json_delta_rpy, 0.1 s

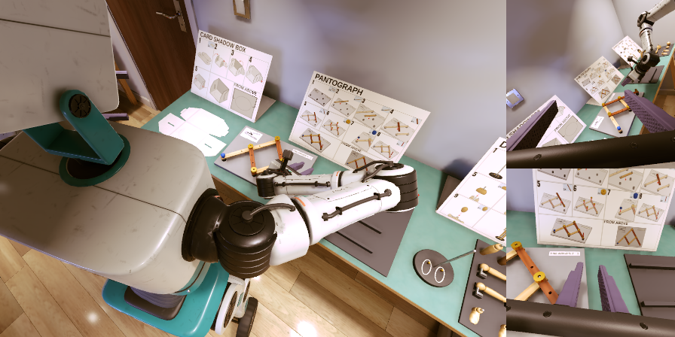R 464 -294 103, 75 -33 -58, -40 -92 0, 29. L 355 250 392, 49 -85 -19, -85 -42 -32, 128. Base. Camera -57 -305 835, 52 22 -82, 32 -95 -4

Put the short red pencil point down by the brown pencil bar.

{"right": {"position": {"x": -0.4, "y": -26.1, "z": 1.4}, "rotation": {"roll": 0.1, "pitch": 0.1, "yaw": -2.9}}}
